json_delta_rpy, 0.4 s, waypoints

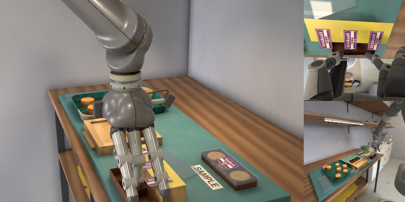R 468 -231 75, -1 -3 -100, -5 -100 3, 64, tips 0 -44 176, 30 123 158, 0 43 178, -30 125 157. Base. Camera 225 -897 467, 38 86 -33, 91 -40 0

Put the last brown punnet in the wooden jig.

{"arm": {"position": {"x": 1.8, "y": 0.7, "z": -27.6}, "rotation": {"roll": -0.2, "pitch": -0.1, "yaw": 0.5}, "thumb": {"thumb_x": 0.0, "thumb_y": 0.0, "thumb_z": 0.1}, "index": {"index_x": 0.0, "index_y": 2.2, "index_z": -1.9}, "middle": {"middle_x": 0.0, "middle_y": 0.3, "middle_z": 0.0}, "ring": {"ring_x": 0.0, "ring_y": -0.3, "ring_z": 0.3}}}
